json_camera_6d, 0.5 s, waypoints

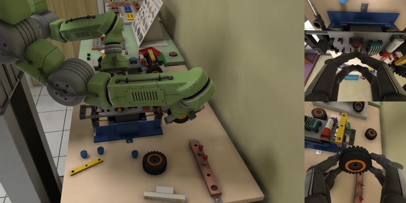R 91 31 834, -3 26 97, 93 -35 12, 68, tips 19 -42 146, 18 43 147, -18 42 147, -18 -41 146. L -118 -13 874, 10 99 2, 99 -10 14, 0, tips 18 8 146, 18 -5 144, -18 -6 146, -18 7 146. Base. Camera 670, 0 -81 -58
{"right": {"position": [0.091, 0.031, 0.834], "rotation": [-0.373, -0.900, 0.227, 0.927, -0.353, 0.124], "gripper": 0.068, "thumb": [0.019, -0.042, 0.146], "index": [0.018, 0.043, 0.147], "middle": [-0.018, 0.042, 0.147], "ring": [-0.018, -0.041, 0.146]}, "left": {"position": [-0.118, -0.013, 0.874], "rotation": [-0.141, -0.010, 0.990, 0.985, -0.101, 0.139], "gripper": 0.000, "thumb": [0.018, 0.008, 0.146], "index": [0.018, -0.005, 0.144], "middle": [-0.018, -0.006, 0.146], "ring": [-0.018, 0.007, 0.146]}, "base": [0.000, 0.000, 0.000]}

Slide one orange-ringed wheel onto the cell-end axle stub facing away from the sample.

{"right": {"position": [0.047, 0.095, 0.810], "rotation": [-0.105, -0.978, -0.178, 0.983, -0.129, 0.130], "gripper": 0.053, "thumb": [0.018, -0.023, 0.143], "index": [0.018, 0.015, 0.142], "middle": [-0.018, 0.015, 0.142], "ring": [-0.018, -0.013, 0.141]}, "left": {"position": [-0.118, -0.005, 0.881], "rotation": [-0.141, -0.013, 0.990, 0.985, -0.098, 0.139], "gripper": 0.000, "thumb": [0.019, 0.006, 0.145], "index": [0.018, -0.003, 0.145], "middle": [-0.018, -0.002, 0.144], "ring": [-0.018, 0.004, 0.144]}, "base": [0.000, 0.000, 0.000]}
